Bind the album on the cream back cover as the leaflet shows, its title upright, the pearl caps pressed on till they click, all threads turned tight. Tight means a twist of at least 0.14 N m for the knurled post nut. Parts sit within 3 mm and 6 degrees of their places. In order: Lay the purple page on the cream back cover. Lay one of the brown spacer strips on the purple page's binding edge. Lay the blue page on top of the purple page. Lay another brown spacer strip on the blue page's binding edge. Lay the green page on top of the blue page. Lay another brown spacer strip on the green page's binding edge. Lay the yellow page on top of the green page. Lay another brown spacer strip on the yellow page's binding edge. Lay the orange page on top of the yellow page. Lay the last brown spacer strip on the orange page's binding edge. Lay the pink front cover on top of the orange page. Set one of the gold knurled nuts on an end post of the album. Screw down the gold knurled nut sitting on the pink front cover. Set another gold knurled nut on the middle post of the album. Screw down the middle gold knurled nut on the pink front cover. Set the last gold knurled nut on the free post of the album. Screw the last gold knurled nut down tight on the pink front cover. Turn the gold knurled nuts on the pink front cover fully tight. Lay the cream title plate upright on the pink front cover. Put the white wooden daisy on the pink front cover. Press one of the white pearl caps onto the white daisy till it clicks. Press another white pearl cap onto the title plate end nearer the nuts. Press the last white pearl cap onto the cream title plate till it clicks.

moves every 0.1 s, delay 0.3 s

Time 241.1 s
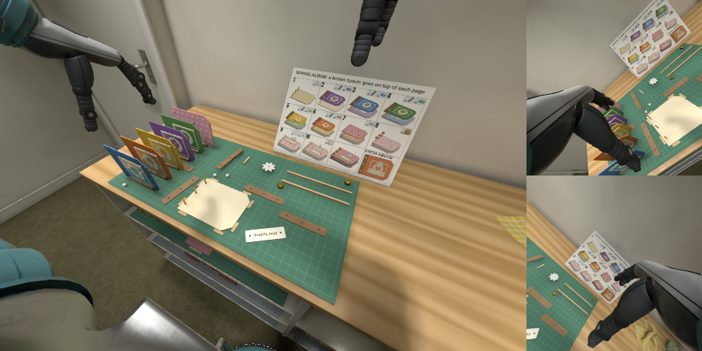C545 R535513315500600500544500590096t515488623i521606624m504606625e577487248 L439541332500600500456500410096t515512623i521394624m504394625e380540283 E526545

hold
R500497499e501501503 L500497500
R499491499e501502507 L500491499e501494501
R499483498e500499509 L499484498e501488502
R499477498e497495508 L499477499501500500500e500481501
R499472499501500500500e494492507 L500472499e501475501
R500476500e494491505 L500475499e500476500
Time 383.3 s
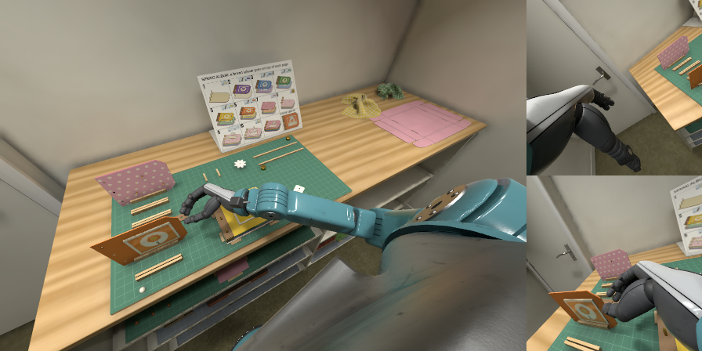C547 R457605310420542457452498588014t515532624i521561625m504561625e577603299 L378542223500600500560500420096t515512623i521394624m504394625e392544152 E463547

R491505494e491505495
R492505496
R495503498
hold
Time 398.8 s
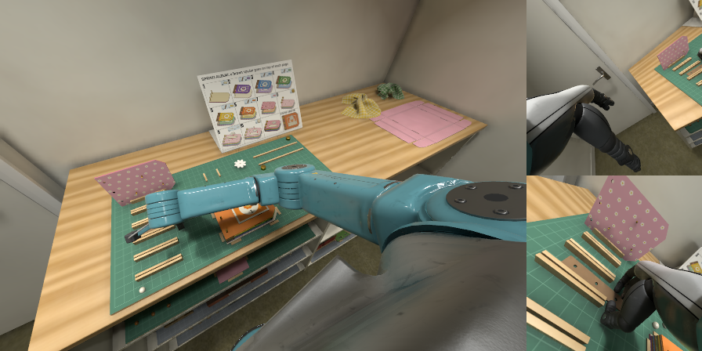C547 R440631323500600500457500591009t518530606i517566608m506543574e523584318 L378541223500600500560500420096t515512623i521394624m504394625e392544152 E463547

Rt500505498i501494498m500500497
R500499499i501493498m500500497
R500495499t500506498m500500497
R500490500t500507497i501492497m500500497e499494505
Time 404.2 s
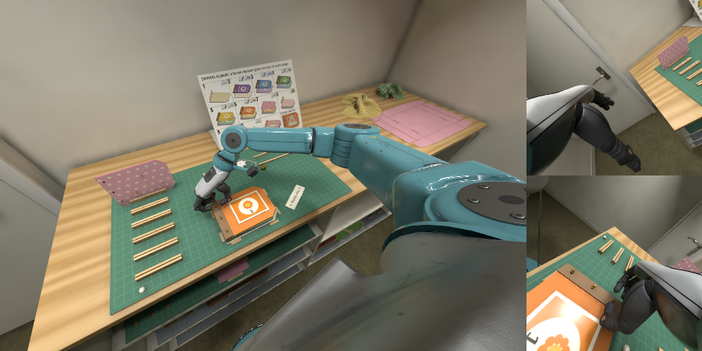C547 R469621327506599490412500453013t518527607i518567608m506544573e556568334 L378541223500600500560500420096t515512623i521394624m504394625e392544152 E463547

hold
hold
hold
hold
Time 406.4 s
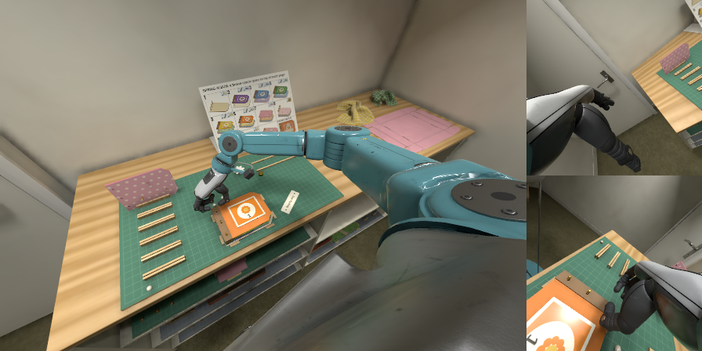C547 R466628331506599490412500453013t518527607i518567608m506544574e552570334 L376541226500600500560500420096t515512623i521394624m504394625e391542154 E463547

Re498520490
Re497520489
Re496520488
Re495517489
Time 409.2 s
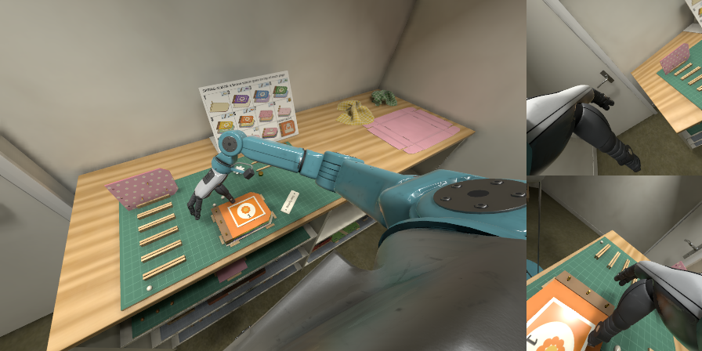C547 R466628330506599490412500453096t515488623i521606624m504606625e550583327 L375542226500600500560500420096t515512623i521394624m504394625e391542154 E463547

R489496511490513503500t500512501i500488500m500488500
R489496512490514504500i500490500m500488500
R490496511490514504500t500502498i500488500m500488500
R490496511490514503500t500502498i500488500m500488500
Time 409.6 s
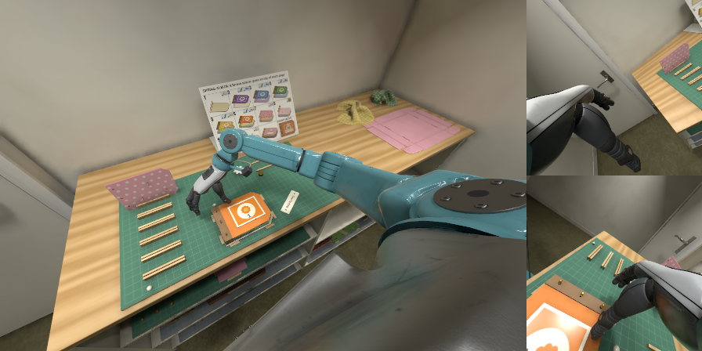C547 R464626333503598481408495462081t515499624i521592626m504597625e549584327 L375542226500600500560500420096t515512623i521394624m504394625e391542154 E463547

R490496511490514503500t500507499i500489500m500488500
R490497511490514503500t500511500i500488500m500488500
R490497511490514503500t500511500i500488500m500488500
R490497510490514504500t500511500m500488500
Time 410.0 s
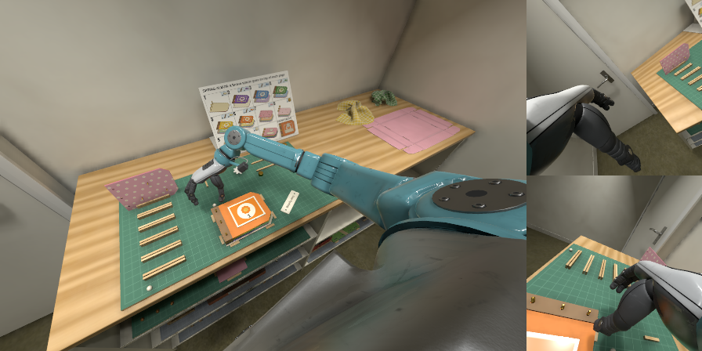C547 R459625336494595469403487480063t515504625i521580626m504584625e547585326 L375542226500600500560500420096t515512623i521394624m504394625e391542154 E463547

R490497510490514504500t500511500i500494500m500494500
R490498510490514503500t500511500i500496500m500494500
R490498510490513503500t500511500
R491497510490513503500t500507498i500493498m500495499
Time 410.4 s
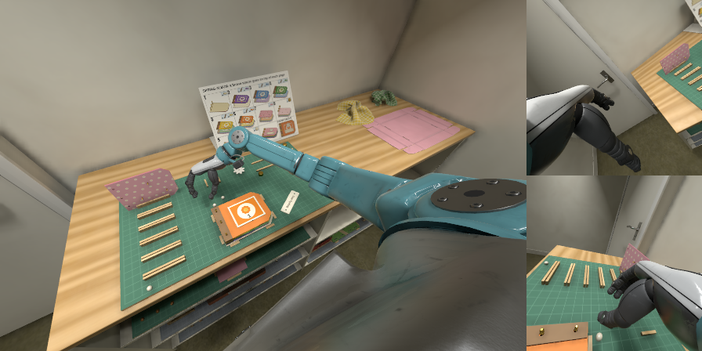C547 R454623341480587456402481506033t515519625i521566626m504567626e546586324 L375542226500600500560500420096t515512623i521394624m504394625e391542154 E463547

R491498510490514503500t500501500i500499500m500499500
R491498510490514504500t500503499i500499499m500498499
R490498509490514504500t501512497i499494498m500496498
R490497509490514503500t500499500i500502500m500501500
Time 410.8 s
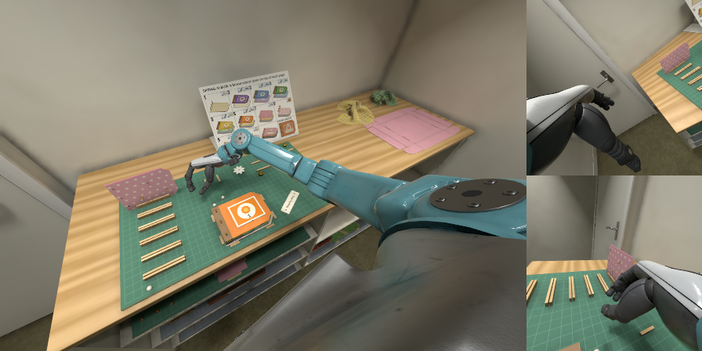C547 R449621345467579448406479528015t516530624i521559625m504562625e545588323 L376542226500600500560500420096t515512623i521394624m504394625e391542154 E463547

R491497509490514503500t500503499i500498500m500499500
R491498509490514503500t499495502i500505502m500503501
R490498509490514504500
R490498509490514504500
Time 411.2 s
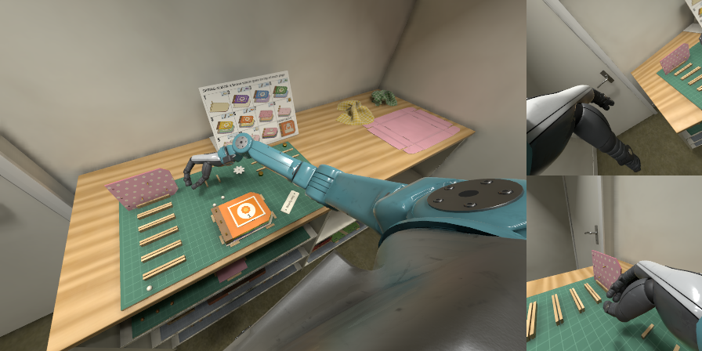C547 R445620349452569445415481550010t516534623i521559624m504561624e545590321 L376542226500600500560500420096t515512623i521394624m504394625e391542154 E463547

R489497509490514503500
R488496510490514503500
R488497510490514503500
R487497511490514503500
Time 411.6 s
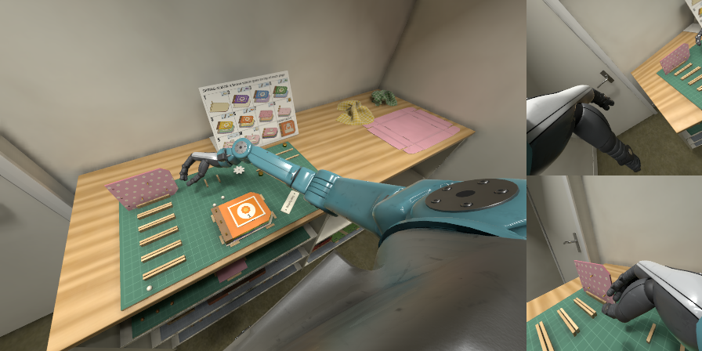C547 R440619353438557447429486569016t515531624i521562626m504563625e544593319 L375542226500600500560500420096t515512623i521394624m504394625e391542154 E463547

R487496511490513503500
R488496511491512503500
R492498506495508502500
R497499502
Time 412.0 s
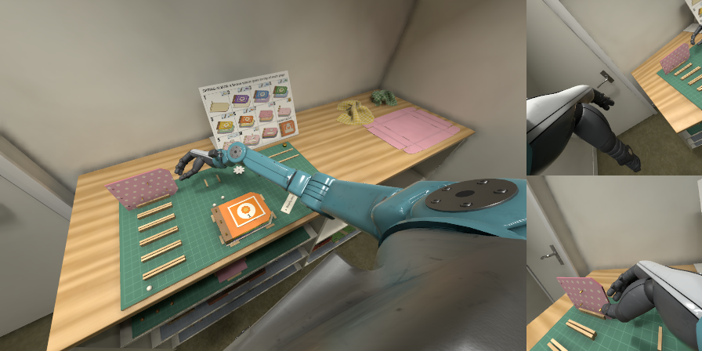C547 R434617358425547453444495583016t515531624i521562626m504563625e541594317 L375542226500600500560500420096t515512623i521394624m504394625e391542154 E463547

hold
hold
hold
R500495500
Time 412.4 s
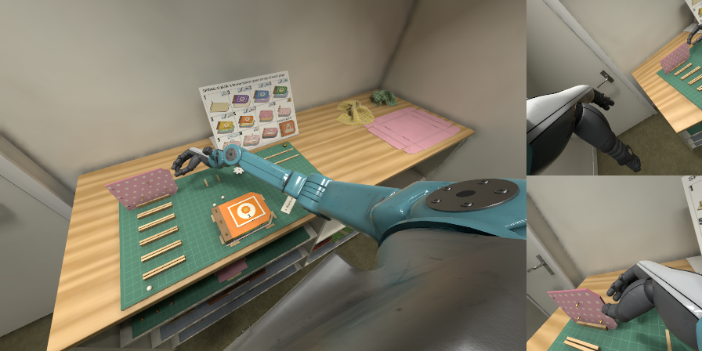C547 R431616360420542457453500588016t515531624i521562626m504563625e539594316 L375542226500600500560500420096t515512623i521394624m504394625e391542154 E463547

R500491500
R500498500
R500507500
R500507500
R500503500
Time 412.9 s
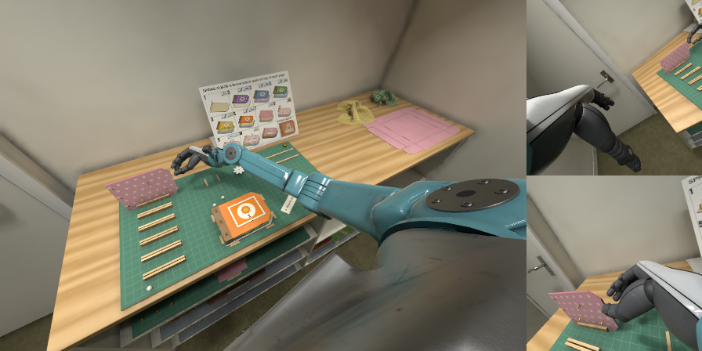C547 R431614360420542457453500588016t515531624i521562626m504563625e540593317 L375542226500600500560500420096t515512623i521394624m504394625e391542154 E463547

hold
hold
hold
R494503497
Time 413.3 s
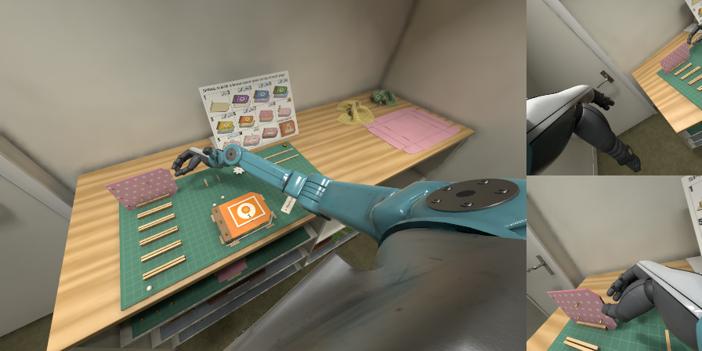C547 R431616360420542457452500588016t515531624i521562626m504563625e539594316 L376542226500600500560500420096t515512623i521394624m504394625e391542154 E463547

R489506495
R487506493
R489506494
R490505495e493498500
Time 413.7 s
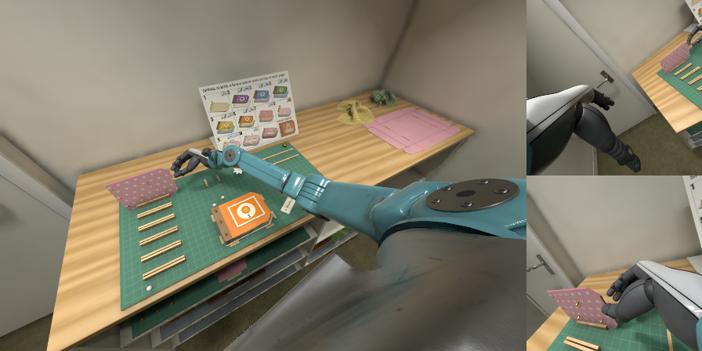C547 R429617360420542457452500588016t515531624i521562626m504563625e538594316 L375542226500600500560500420096t515512623i521394624m504394625e391542154 E463547

R492504496
R495503498
R498501499
hold
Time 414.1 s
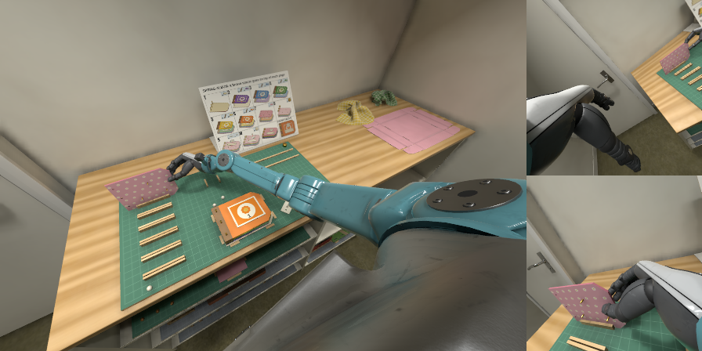C547 R425619357420542457452500588016t515531624i521562626m504563625e534594315 L376542226500600500560500420096t515512623i521394624m504394625e391542154 E463547

hold
Rt500503500i500496500m500498500
Rt500506500i500494500m500496500
Ri500493499m500495500
Rt500505500i500493499m500495500
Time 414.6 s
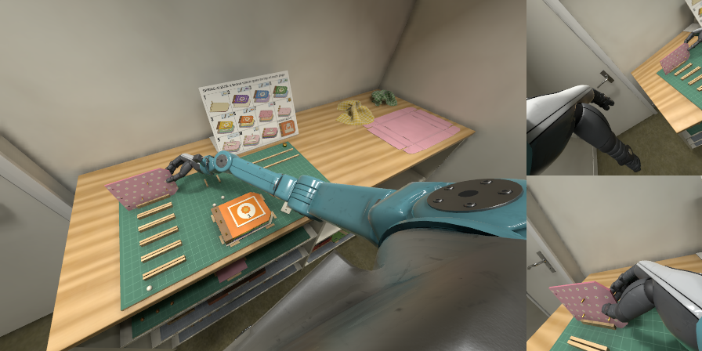C547 R424619357420542457453500588016t515531624i521562626m504563625e533594315 L376542226500600500560500420096t515512623i521394624m504394625e391542153 E463547

Rt500505500i500494500m500495500
Rt500505500i500497500m500495500
Rt500500499i500501499m500495500
Rt500508497i500493497m500499499
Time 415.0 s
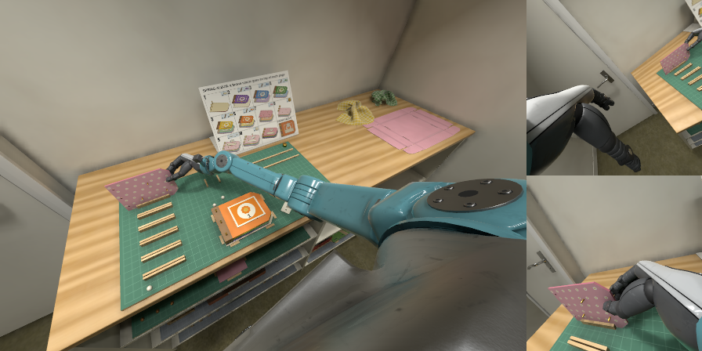C547 R424619357420542457452500588004t515537625i521555625m504558625e533594315 L376542226500600500560500420096t515512623i521394624m504394625e391542153 E463547

Rt502522491i499484494m500495497
Rt504534484i498477490m501491494
R500498500t505536481i497475488m501490494
R502489501
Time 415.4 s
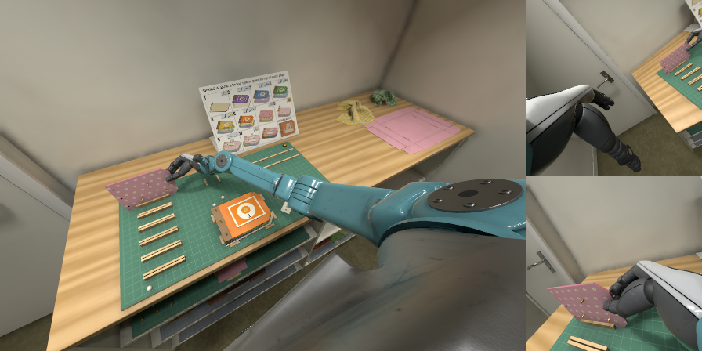C547 R424619357420542457453500588002t515537625i521554625m504554626e533594315 L376542226500600500560500420096t515512623i521394624m504394625e391542153 E463547

R506479504i497475487
R519476511498500499500
R533479518496500498500
R543483523495500497500
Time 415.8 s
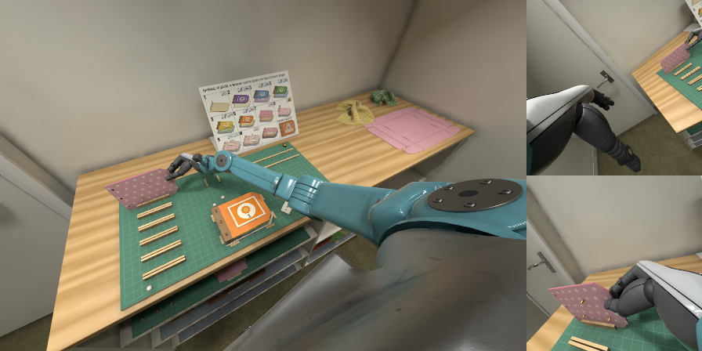C547 R424618357420542457453500588000t515540624i521552626m505553624e534593315 L376542226500600500560500420096t515512623i521394624m504394625e391542153 E463547

R545485524495500497500
R545485525495499498500
R545486524495499498500
R544488519492500496500
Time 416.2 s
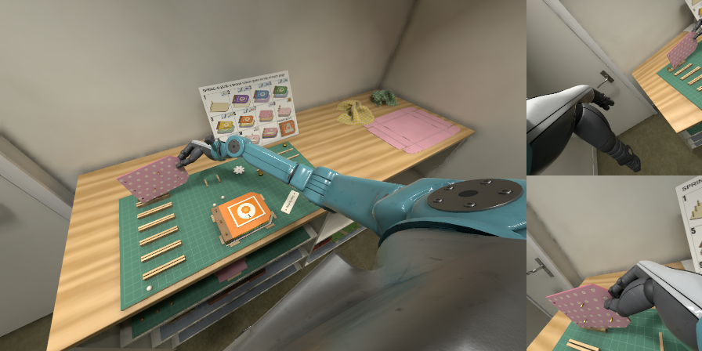C547 R437609364421543456453505588000t515540624i522552626m505554624e545591321 L376542226500600500560500420096t515512623i521394624m504394625e391542153 E463547

R542492512489501494500
R534497503487501492500
R526501495485500491500
R520504490484500490500
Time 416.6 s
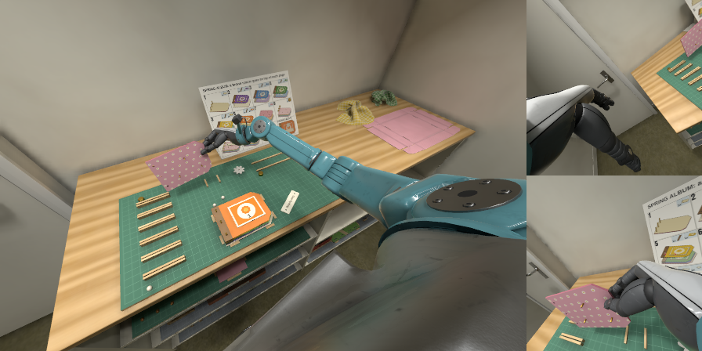C547 R456603373423542452453515587000t515540624i522552626m505554624e556586325 L376542226500600500560500420096t515512623i521394624m504394625e391542153 E463547

R518505487484500490500e514490504
R517506485484500491500
R516506485485500491500
R515507485484501490500
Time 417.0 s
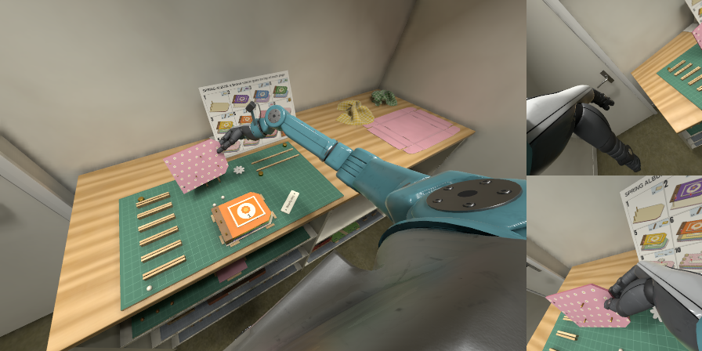C547 R468603372428541444458539582000t515540624i522552626m505554624e564582327 L376542226500600500560500420096t515512623i521394624m504394625e391542153 E463547

R515507485484501490500
R516507485484500491500
R516508485484500491500
R516509485484500490500
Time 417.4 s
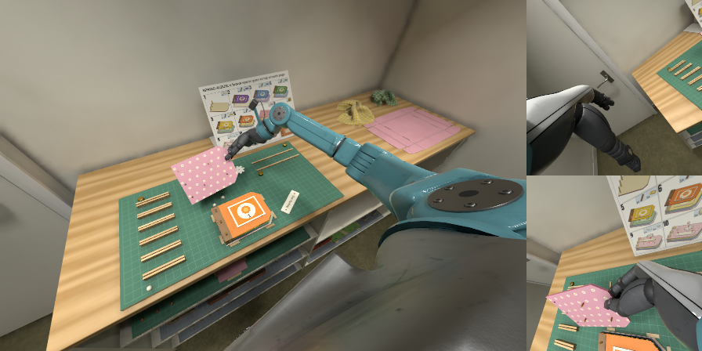C547 R476605365433537436466562571000t515540624i522552626m505554624e569579327 L376541226500600500560500420096t515512623i521394624m504394625e391542153 E463547

R516511485484500490500
R516512485484500491500
R516513485484500491500
R515514485484501491500t506535482
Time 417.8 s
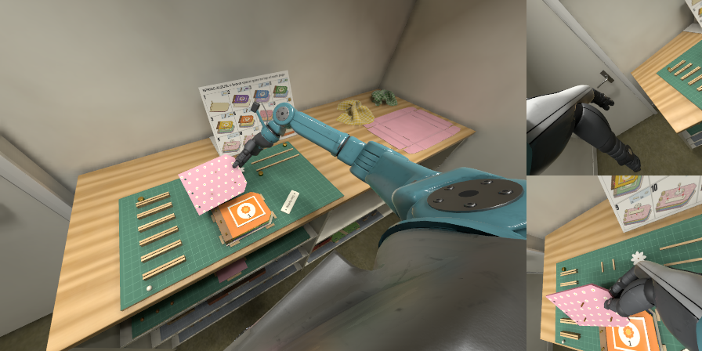C547 R483609358437530428477581554000t515540624i522552626m505554624e571578327 L376541226500600500560500420096t515512623i521394624m504394625e391542153 E463547

R515516485485501490500
R516517485485500490500
R516516485484500491500
R515516485485500491500
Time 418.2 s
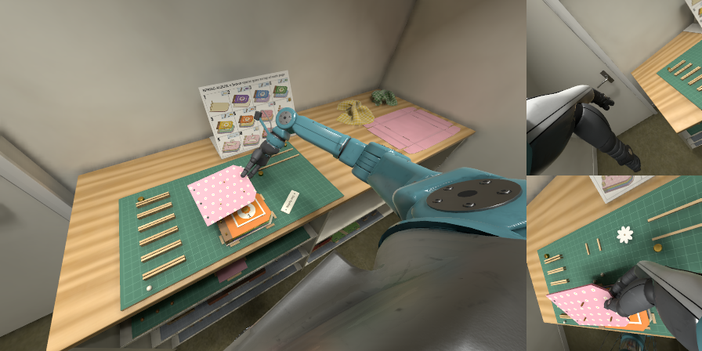C547 R489614351439520423489594533000t515540624i522552626m505554624e572578327 L376541226500600500560500420096t515512623i521394624m504394625e391542153 E463547

R513514487487500492500
R508508492492500495500
hold
hold
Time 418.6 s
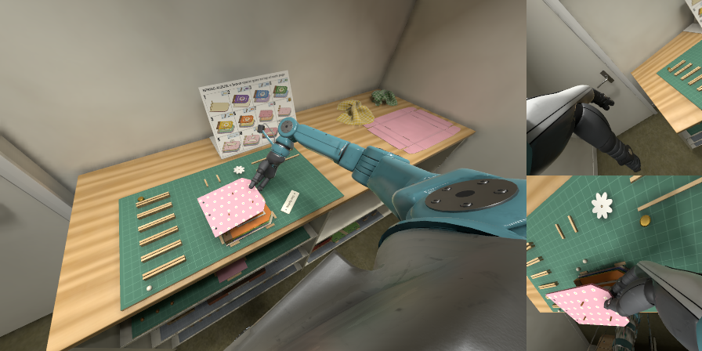C547 R496620345441511420503599511000t515540624i522552626m505554624e572580326 L376541226500600500560500420096t515512623i521394624m504394625e391542153 E463547

hold
Rt507535481i497475486m500490495
hold
hold
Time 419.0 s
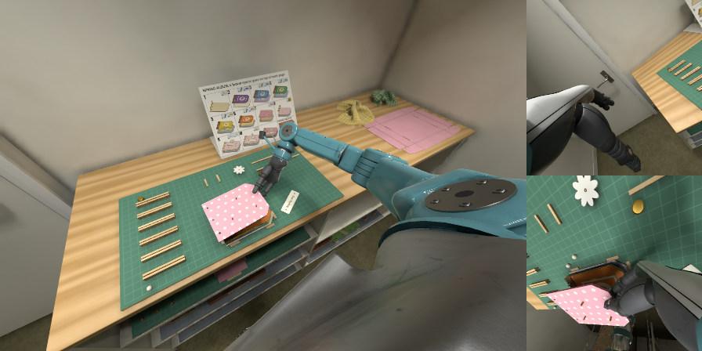C547 R498622343442508419508600504000t515540624i522552626m505554624e572581326 L376541226500600500560500420096t515512623i521394624m504394625e391542153 E463547

hold
hold
hold
hold
hold
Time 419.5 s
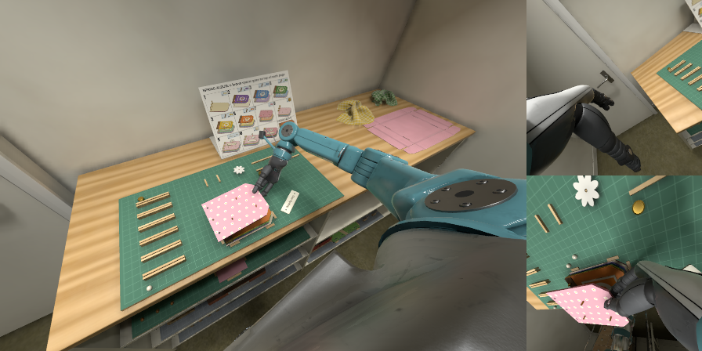C547 R498622343442508419508600504000t515540624i521552626m504554625e572581326 L376541226500600500560500420096t515512623i521394624m504394625e391542153 E463547

hold
R500505500499501499500
R501509500498503497500
R501511499497503496500
R500510500498503497500
R500506500499502498500
hold
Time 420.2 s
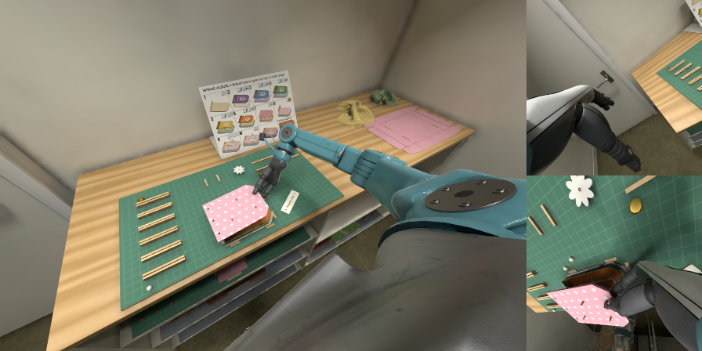C547 R498625343440508421511599502000t515540624i521552626m504554625e571581325 L376541226500600500560500420096t515512623i521394624m504394625e391542153 E463547

hold
hold
hold
R499503500
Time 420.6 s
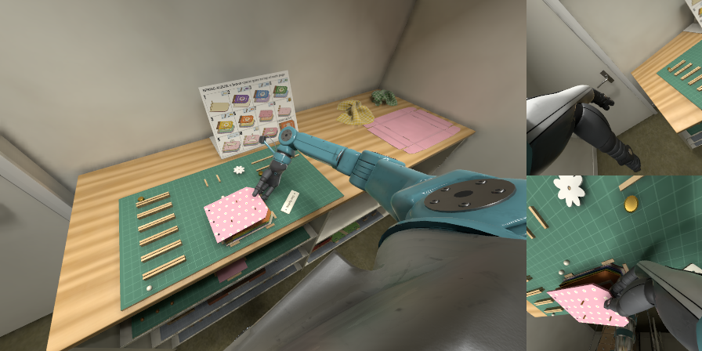C547 R498627343438509422513599501000t515540624i521552626m504553624e571582325 L376541226500600500560500420096t515512623i521394624m504394625e391542153 E463547

R499506500500499501500
R499509500501499501500
R499511500502499499500
R499509500507499494500i498476487
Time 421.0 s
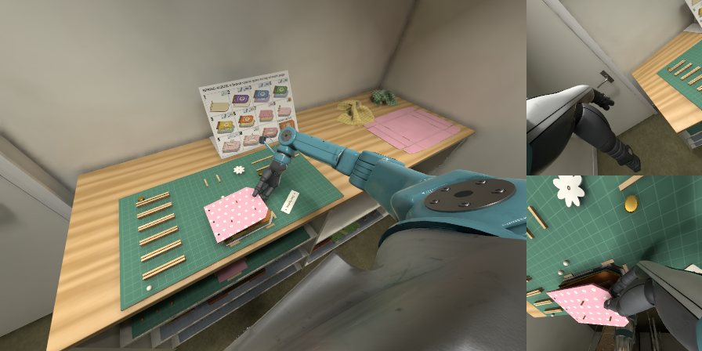C547 R498627343438509422513599501000t515540624i521552626m504553624e571582325 L376541226500600500560500420096t515512623i521394624m504394625e391542153 E463547

R499507500512499490500
R499505499513499489500
R500503499512499490500
R500503500508499494500
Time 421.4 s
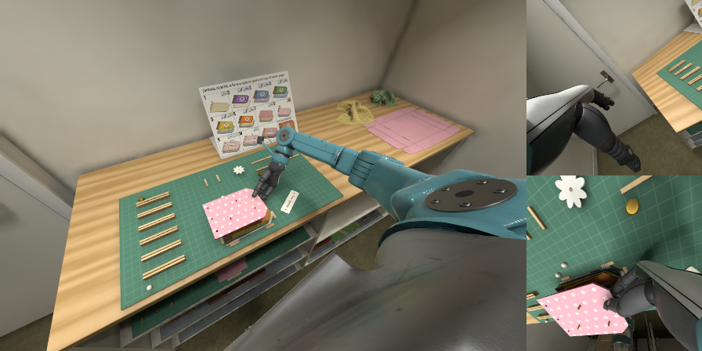C547 R498629344440515421516599506000t515538625i521551625m504551625e570582326 L375541226500600500560500420096t515512623i521394624m504394625e391542154 E463547

hold
hold
hold
R501502501496500503500
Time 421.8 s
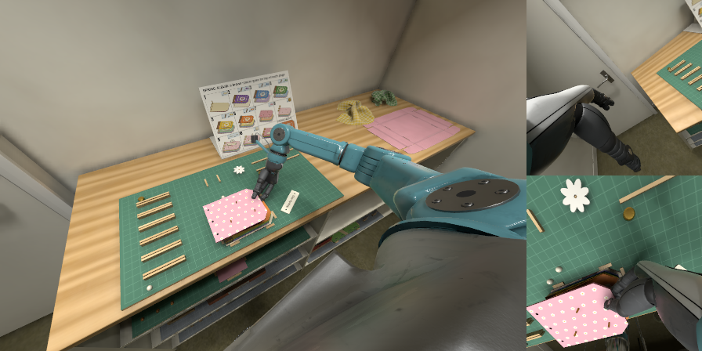C547 R498629343444535425529593523000t515539624i521551625m504553625e573579326 L376541226500600500560500420096t515512623i521394624m504394625e391542154 E463547

R502500501492501506500
R501499501490501508500
R500498500490501508500e496502500
R500497499490501508500t508535481
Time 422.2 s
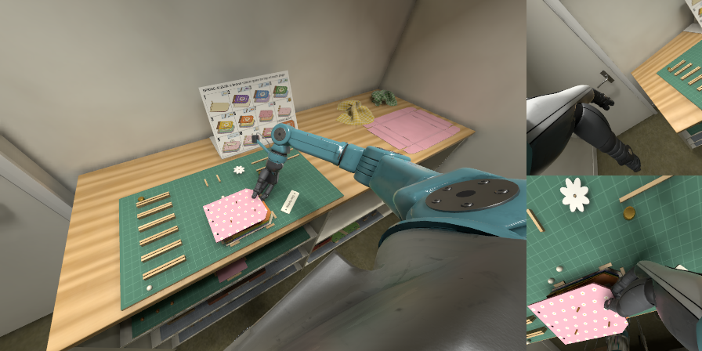C547 R498629343443531424526595519000t515540624i521552626m504554625e573579326 L376541226500600500560500420096t515512623i521394624m504394625e391542154 E463547

R500496500491501508500
hold
R500499500498500502500
Rt507535481
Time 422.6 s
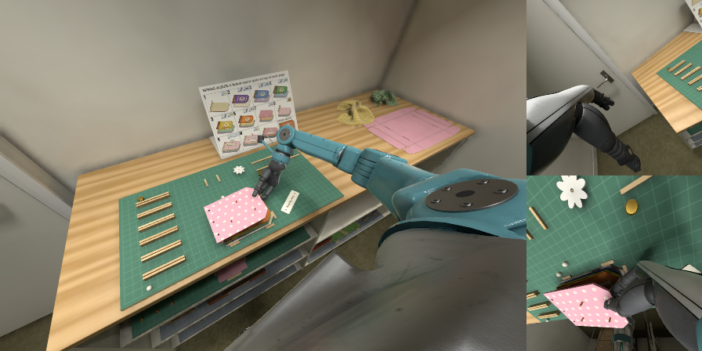C547 R498627343439513421515599504000t515540624i521552626m504553625e572581326 L376541226500600500560500420096t515512623i521394624m504394625e391542153 E463547

hold
hold
R500501499501500500500
R500502499
R500501499501500500500
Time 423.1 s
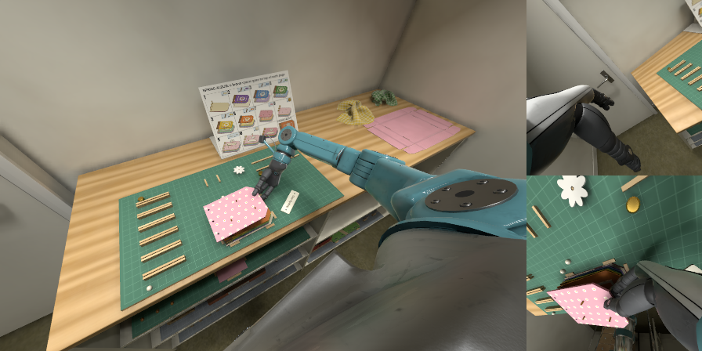C547 R498626343439508421512599501000t516540624i521552626m504553625e571581326 L376541226500600500560500420096t515512623i521394624m504394625e391542153 E463547

hold
hold
hold
hold
